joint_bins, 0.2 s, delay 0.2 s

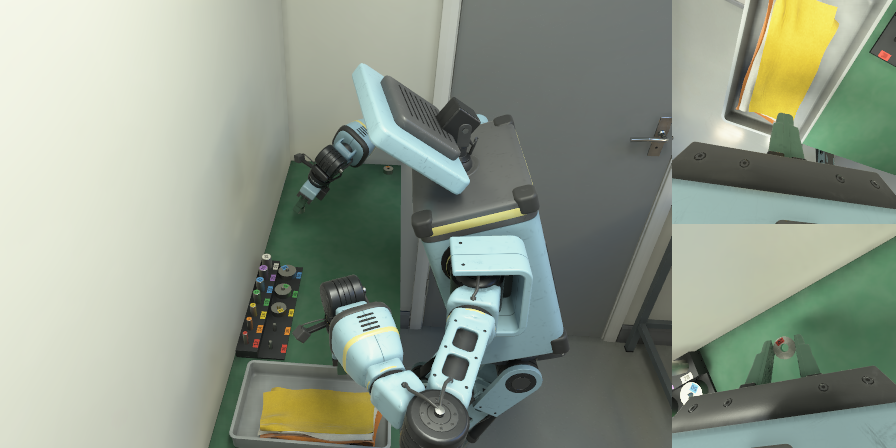R joints 94 70 -85 124 -130 76 -103, 484 -351 93, 48 -15 -86, -29 -96 0, 29. L joints 105 78 -80 142 -87 94 -106, 304 309 152, 0 0 -100, 17 -99 0, 0. Torso joints 456. Base. Camera 244 1122 1148, 7 -79 -60, -100 -9 0

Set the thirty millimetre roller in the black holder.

128 107 129 131 125 138 134 1 128 128 128 128 128 128 128 0 128 128 128 128
